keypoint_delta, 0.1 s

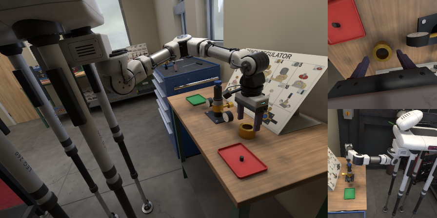R 267 367 498, 0 100 0, -22 0 98, 78. Base. Camera 1282, -8 46 89, 99 17 0

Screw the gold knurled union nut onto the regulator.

R501519500491499539509500461 B500500500
